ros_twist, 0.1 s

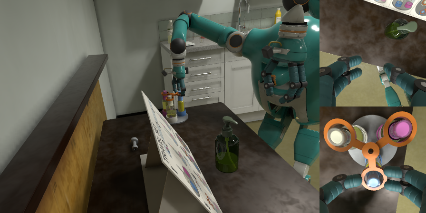R 367 -378 119, 4 -1 -100, -46 -89 -1, 31, tips 0 -24 129, 12 24 130, -12 24 130. L 513 149 280, 9 -8 -99, -33 -94 5, 35, tips 0 27 145, 12 -26 146, -12 -25 146. Base. Camera 1116 398 527, -57 -72 -39, -75 65 -11

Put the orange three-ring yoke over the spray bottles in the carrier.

right_twist: {linear: {x: 0.001, y: -0.005, z: -0.035}, angular: {x: 0.00, y: 0.00, z: 0.00}}
right_gripper: {position: 0.016}
right_thumb: {thumb_x: 0.000, thumb_y: 0.000, thumb_z: 0.000}
right_index: {index_x: 0.000, index_y: 0.000, index_z: 0.000}
right_middle: {middle_x: 0.000, middle_y: 0.000, middle_z: 0.000}
left_twist: {linear: {x: 0.000, y: 0.000, z: 0.000}, angular: {x: 0.00, y: 0.00, z: 0.00}}
left_gripper: {position: 0.036}
left_thumb: {thumb_x: 0.000, thumb_y: 0.000, thumb_z: 0.000}
left_index: {index_x: 0.000, index_y: 0.000, index_z: 0.000}
left_middle: {middle_x: 0.000, middle_y: 0.000, middle_z: 0.000}
cmd_vel: {linear: {x: 0.000, y: 0.000}, angular: {z: 0.00}}
